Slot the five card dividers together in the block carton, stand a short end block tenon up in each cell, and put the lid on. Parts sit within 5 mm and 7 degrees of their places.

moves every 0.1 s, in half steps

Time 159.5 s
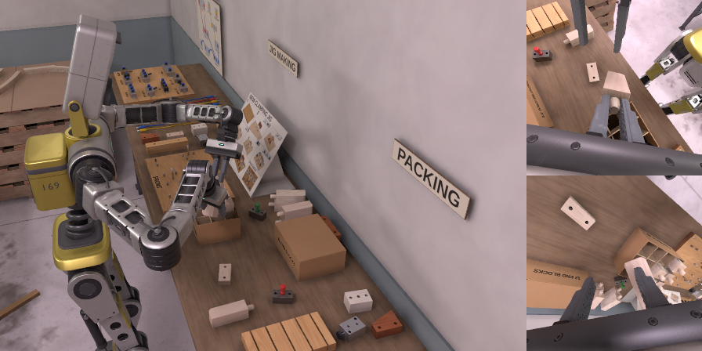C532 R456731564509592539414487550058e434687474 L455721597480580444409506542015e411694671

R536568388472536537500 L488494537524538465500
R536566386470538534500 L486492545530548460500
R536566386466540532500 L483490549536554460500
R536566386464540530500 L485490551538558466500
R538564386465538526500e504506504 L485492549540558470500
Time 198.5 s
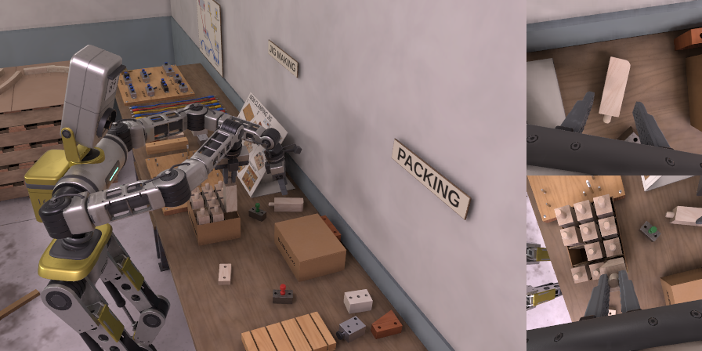C532 R465730608493597523595500530015e433688535 L514764648526597499497500400058e433701673

R500574498 L516574499
R500580502 L518572499
R500578502 L516560501
R498564502 L510542501
R498548500 L506526498
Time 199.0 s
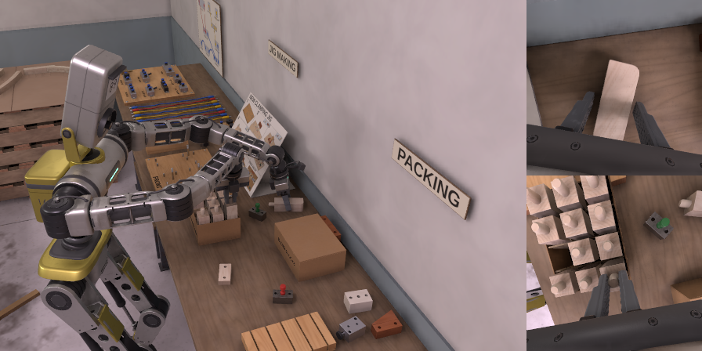C532 R465750609493597523595500530015e434698533 L518781648526597500498500400058e436709666

R500534500
R500524500500500500525 L500502500500500500460
R500512500 L500500502500500500460
L500500500500500500460
L500500500500500500490
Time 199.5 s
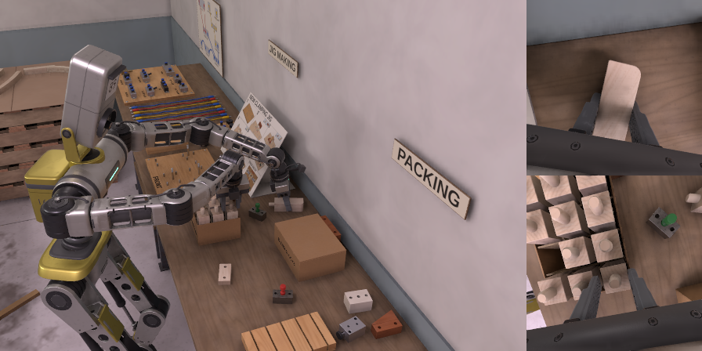C532 R465756609493597523595500530040e434701533 L518782648526597500498500400040e437710665

R500498500 L500498500500500500490
R500480500 L500482500500500500490
R500458498 L500460500
R498434496508494492500 L500432500
R496420492519486483500 L498412498498498500500
